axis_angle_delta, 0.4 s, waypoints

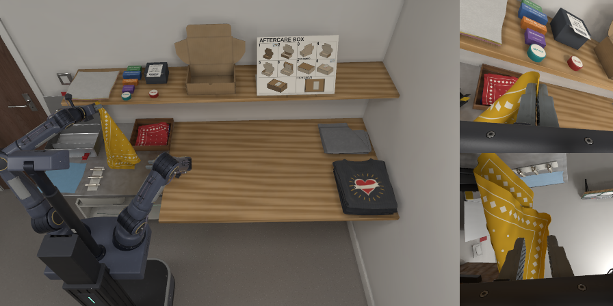R 423 -213 1031, 21 94 -27, -98 22 0, 26. L 525 -14 1364, 85 -32 -43, -13 -90 42, 2. Base. Camera -742 -705 2449, 66 3 -75, 1 -100 -3

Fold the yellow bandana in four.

right position: -0.1 0.7 0.1; rotation: 0.00 0.03 -1.00 3.3
left position: 0.3 -0.6 0.0; rotation: 0.00 -0.04 1.00 9.2; gripper: 0.0
base: 0.0 0.0 0.0
